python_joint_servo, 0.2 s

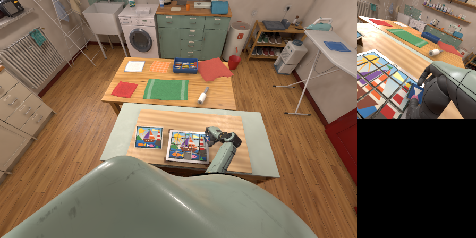R joints -11 9 83 35 -73 -41, 533 226 58, -19 15 -97, 62 78 0, 24, tips 23 26 129, 23 85 131, 8 54 76, -14 51 68. Torso joints 783. Base. Head 46 55. Camera 80 52 952, 39 41 -82, 72 -69 0
arm.servo_j([-0.187, 0.159, 1.444, 0.607, -1.267, -0.716])
arm.gripper.move(0.024)
arm.move_thumb(0.023, 0.026, 0.129)
arm.move_index(0.023, 0.085, 0.131)
arm.move_middle(0.008, 0.054, 0.076)
arm.move_ring(-0.014, 0.051, 0.068)
torso.move(0.783)
base.move(0.000, 0.000, 0.000)
head.move(0.804, 0.968)

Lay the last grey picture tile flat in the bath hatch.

arm.servo_j([-0.196, 0.182, 1.414, 0.668, -1.442, -0.950])
arm.gripper.move(0.009)
arm.move_thumb(0.023, 0.037, 0.126)
arm.move_index(0.024, 0.074, 0.127)
arm.move_middle(0.008, 0.053, 0.076)
arm.move_ring(-0.014, 0.051, 0.067)
head.move(0.802, 0.968)
